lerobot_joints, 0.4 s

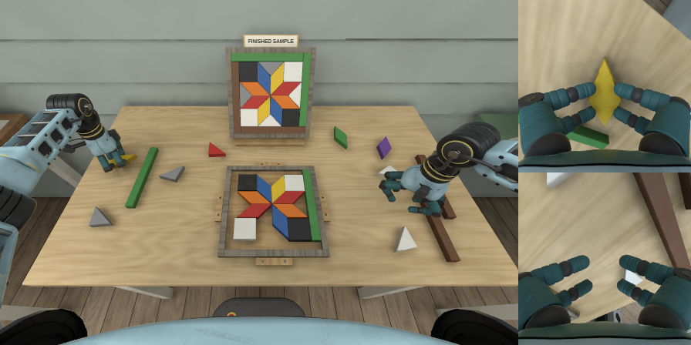R joints 62 85 -77 117 -99 78 -21, 384 -371 61, 0 0 -100, -60 -80 0, 33, tips 19 -25 109, 19 24 109, -19 24 109, -19 -24 109. L joints 58 46 -54 48 -114 84 25, 557 459 7, 1 0 -100, 88 47 0, 19, tips 19 18 109, 19 -18 110, -19 -19 109, -19 20 109. Torso joints 699. Base. Head 0 55. Camera 125 0 568, 57 0 -82, 0 -100 0
{"right_j1.pos": 62.1, "right_j2.pos": 85.2, "right_j3.pos": -76.8, "right_j4.pos": 117.0, "right_j5.pos": -98.6, "right_j6.pos": 78.2, "right_j7.pos": -20.6, "right_grip.pos": 29, "right_thumb_x.pos": 18.5, "right_thumb_y.pos": -24.5, "right_thumb_z.pos": 109.1, "right_index_x.pos": 18.6, "right_index_y.pos": 24.4, "right_index_z.pos": 109.2, "right_middle_x.pos": -18.6, "right_middle_y.pos": 24.0, "right_middle_z.pos": 109.0, "right_ring_x.pos": -18.6, "right_ring_y.pos": -23.9, "right_ring_z.pos": 108.9, "left_j1.pos": 58.2, "left_j2.pos": 45.7, "left_j3.pos": -54.3, "left_j4.pos": 47.9, "left_j5.pos": -113.6, "left_j6.pos": 83.5, "left_j7.pos": 24.7, "left_grip.pos": 17, "left_thumb_x.pos": 18.6, "left_thumb_y.pos": 17.9, "left_thumb_z.pos": 109.4, "left_index_x.pos": 18.6, "left_index_y.pos": -17.6, "left_index_z.pos": 109.7, "left_middle_x.pos": -18.6, "left_middle_y.pos": -19.3, "left_middle_z.pos": 109.2, "left_ring_x.pos": -18.6, "left_ring_y.pos": 19.6, "left_ring_z.pos": 108.9, "t1.pos": 698.6, "forward.pos": 0.0, "left.pos": 0.0, "turn_left.pos": 0.0, "pan.pos": 0.0, "tilt.pos": 55.0}

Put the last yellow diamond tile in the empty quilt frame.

{"right_j1.pos": 62.0, "right_j2.pos": 80.7, "right_j3.pos": -75.5, "right_j4.pos": 96.0, "right_j5.pos": -95.7, "right_j6.pos": 77.2, "right_j7.pos": -54.5, "right_grip.pos": 29, "right_thumb_x.pos": 18.5, "right_thumb_y.pos": -24.6, "right_thumb_z.pos": 109.0, "right_index_x.pos": 18.6, "right_index_y.pos": 24.3, "right_index_z.pos": 108.5, "right_middle_x.pos": -18.6, "right_middle_y.pos": 24.1, "right_middle_z.pos": 108.9, "right_ring_x.pos": -18.6, "right_ring_y.pos": -24.0, "right_ring_z.pos": 108.8, "left_j1.pos": 58.5, "left_j2.pos": 47.1, "left_j3.pos": -54.0, "left_j4.pos": 50.4, "left_j5.pos": -113.2, "left_j6.pos": 85.0, "left_j7.pos": 25.8, "left_grip.pos": 4, "left_thumb_x.pos": 18.6, "left_thumb_y.pos": 15.9, "left_thumb_z.pos": 107.4, "left_index_x.pos": 18.6, "left_index_y.pos": -13.6, "left_index_z.pos": 106.7, "left_middle_x.pos": -18.6, "left_middle_y.pos": -13.4, "left_middle_z.pos": 106.1, "left_ring_x.pos": -18.6, "left_ring_y.pos": 14.6, "left_ring_z.pos": 106.9, "t1.pos": 698.5, "forward.pos": 0.1, "left.pos": -0.1, "turn_left.pos": 0.0, "pan.pos": 0.0, "tilt.pos": 55.0}
